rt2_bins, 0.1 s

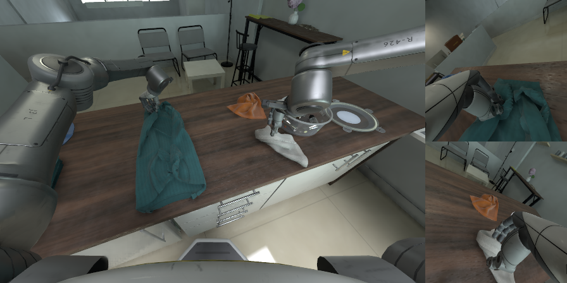R 534 -228 1003, 1 0 -100, 97 -25 1, 45, tips 14 20 134, 25 81 135, 6 81 135, -11 82 131. L 803 332 887, 0 0 -100, -37 -93 0, 0, tips 17 -41 135, 26 -54 136, 6 -53 136, -11 -51 131. Base. Head 0 49. Camera 135 0 1377, 66 0 -75, 0 -100 0

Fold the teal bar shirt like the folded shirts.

0 128 128 128 128 128 128 145 128 128 128 128 128 128 128 128 128 128 128 128 128 127 127 128 128 128 255 128 128 128 128 128 128 128 128 128 128 128 128 128 128 128 128 128
